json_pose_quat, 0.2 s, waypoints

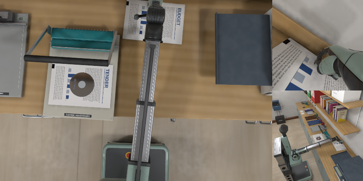R 1011 -65 8, 1 0 -100, 100 -7 1, 0, tips 32 78 95, 29 110 121, 5 40 64, -10 37 58. Camera 479 -10 1130, 11 1 -99, 3 -100 -1
{"arm": {"position": [1.011, -0.065, 0.008], "rotation": [0.006, 0.733, 0.681, 0.004], "gripper": 0.000, "thumb": [0.032, 0.078, 0.095], "index": [0.029, 0.110, 0.121], "middle": [0.005, 0.040, 0.064], "ring": [-0.010, 0.037, 0.058]}}

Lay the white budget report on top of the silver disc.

{"arm": {"position": [0.971, -0.074, 0.008], "rotation": [0.004, 0.733, 0.681, 0.002], "thumb": [0.032, 0.078, 0.094], "middle": [0.005, 0.040, 0.065]}}
